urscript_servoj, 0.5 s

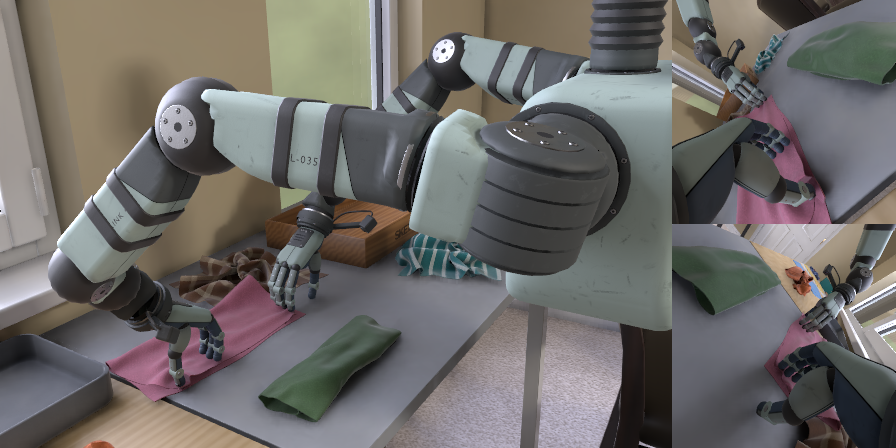R joints 106 16 25 78 -16 -32 -88, 535 -68 757, 2 8 -100, 2 100 8, 48, tips 12 10 104, 18 71 105, 3 69 105, -10 70 102. L joints 105 9 -13 67 -61 -29 -66, 533 168 756, 0 -7 -100, -3 100 -7, 54, tips 13 -3 104, 18 -69 105, 3 -69 105, -11 -70 102. Torso joints 643. Base. Camera -79 681 1223, 55 -77 -33, -82 -57 -4
servoj([1.8482, 0.2778, 0.4291, 1.3561, -0.2789, -0.5664, -1.5439]) # right
rq_move(104) # right
set_thumb([0.012, 0.010, 0.104]) # right
set_index([0.018, 0.071, 0.105]) # right
set_middle([0.003, 0.069, 0.105]) # right
set_ring([-0.010, 0.070, 0.102]) # right
servoj([1.8241, 0.1647, -0.2238, 1.1682, -1.0625, -0.5030, -1.1466]) # left
rq_move(84) # left
set_thumb([0.013, -0.003, 0.104]) # left
set_index([0.018, -0.069, 0.105]) # left
set_middle([0.003, -0.069, 0.105]) # left
set_ring([-0.011, -0.070, 0.102]) # left
set_torso([0.643])
set_base([0.000, 0.000, 0.0000])

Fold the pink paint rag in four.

servoj([1.8979, 0.2848, 0.4272, 1.3903, -0.2721, -0.5749, -1.5285]) # right
set_thumb([0.012, 0.009, 0.104]) # right
set_index([0.018, 0.070, 0.105]) # right
servoj([1.8708, 0.1666, -0.2341, 1.2045, -1.0769, -0.5110, -1.1422]) # left
rq_move(103) # left
set_thumb([0.013, -0.009, 0.104]) # left
set_index([0.018, -0.070, 0.105]) # left
set_middle([0.003, -0.070, 0.105]) # left
set_base([0.000, 0.000, 0.0001])
